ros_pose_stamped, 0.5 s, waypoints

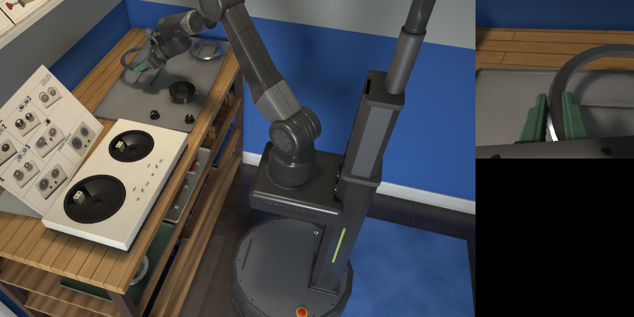R 749 -279 121, 80 15 -58, 18 -98 0, 16. Base. Camera 3 861 1016, 19 -65 -74, -96 -28 0
pose: {position: {x: 0.7491, y: -0.2787, z: 0.1206}, orientation: {x: -0.884, y: -0.079, z: -0.459, w: 0.042}}
gripper: {position: 0.0159}
base: {forward: 0.0000, left: 0.0000, turn_left: 0.000}

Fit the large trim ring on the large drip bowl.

pose: {position: {x: 0.7055, y: -0.1015, z: 0.1254}, orientation: {x: -0.898, y: -0.017, z: -0.439, w: 0.035}}
gripper: {position: 0.0004}
base: {forward: 0.0001, left: 0.0000, turn_left: 0.000}
